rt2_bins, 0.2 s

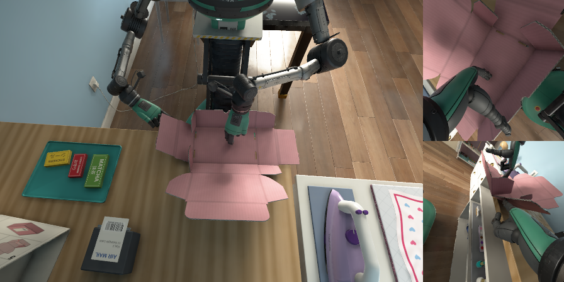R 390 -245 788, 8 19 -98, 39 90 20, 0, tips 31 83 87, 24 149 90, 6 41 64, -10 38 59, -24 37 54. L 412 57 844, -45 14 -88, -84 26 47, 96, tips 17 31 114, 17 -105 123, 4 -105 126, -10 -38 59, -26 -36 54. Base. Camera 861 28 1551, -47 -6 -88, -10 99 -2

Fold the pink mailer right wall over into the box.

0 96 133 135 119 133 108 255 128 128 128 132 125 133 128 128 128 128 128 128 128 128 128 128 128 128 128 128 128 0 128 128 128 128 128 128 128 126 127 128 128 128 128 128 128 128 128 128
